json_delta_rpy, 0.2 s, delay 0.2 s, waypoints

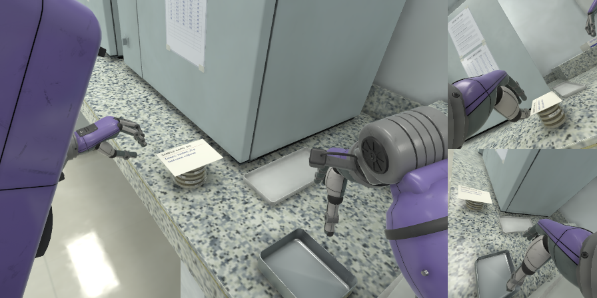R 444 -376 215, 0 0 -100, 100 0 0, 96, tips 15 -12 123, 21 106 124, 4 106 125, -13 107 122. L 610 32 131, 48 -55 -68, -54 43 -72, 19, tips 15 -29 124, 21 -64 126, 4 -64 125, -12 -65 122. Camera 56 -228 576, 80 7 -59, 15 -99 8

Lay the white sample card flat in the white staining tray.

{"right": {"position": {"x": 0.0, "y": -0.1, "z": -0.1}}, "left": {"position": {"x": 8.5, "y": -16.2, "z": -43.2}, "rotation": {"roll": -9.0, "pitch": -14.7, "yaw": 0.0}, "grip": 0.21, "thumb": {"thumb_x": 0.1, "thumb_y": 0.9, "thumb_z": -0.9}, "index": {"index_x": 0.0, "index_y": 0.0, "index_z": 0.1}, "middle": {"middle_x": 0.0, "middle_y": -0.6, "middle_z": 0.1}, "ring": {"ring_x": 0.0, "ring_y": 0.3, "ring_z": 0.0}}}
